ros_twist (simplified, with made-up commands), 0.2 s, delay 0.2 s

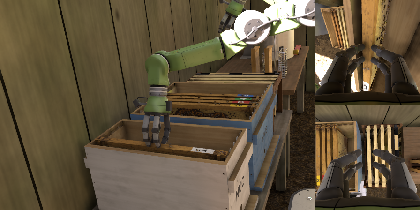R 548 -274 1045, 50 0 -87, -1 -100 0, 25, tips 18 -21 147, 18 21 147, -18 21 147, -18 -21 147. L 570 488 816, 0 38 -93, 0 -93 -38, 13, tips 18 16 146, 18 -13 149, -18 -14 149, -18 16 146. Base. Camera 73 1298 1276, 47 -82 -33, -88 -46 -13

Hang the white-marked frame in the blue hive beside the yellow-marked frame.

right_twist: {linear: {x: 0.002, y: 0.000, z: -0.001}, angular: {x: 0.00, y: 0.00, z: 0.00}}
right_gripper: {position: 0.025}
right_thumb: {thumb_x: 0.000, thumb_y: 0.000, thumb_z: 0.000}
right_index: {index_x: 0.000, index_y: 0.000, index_z: 0.000}
right_middle: {middle_x: 0.000, middle_y: 0.000, middle_z: 0.000}
right_ring: {ring_x: 0.000, ring_y: 0.000, ring_z: 0.000}
left_twist: {linear: {x: 0.003, y: 0.006, z: 0.011}, angular: {x: -0.29, y: -0.01, z: 0.00}}
left_gripper: {position: 0.028}
left_thumb: {thumb_x: 0.000, thumb_y: 0.110, thumb_z: 0.035}
left_index: {index_x: 0.000, index_y: -0.172, index_z: 0.060}
left_middle: {middle_x: 0.000, middle_y: -0.167, middle_z: 0.060}
left_ring: {ring_x: 0.000, ring_y: 0.149, ring_z: 0.054}
cmd_vel: {linear: {x: 0.000, y: 0.000}, angular: {z: 0.00}}
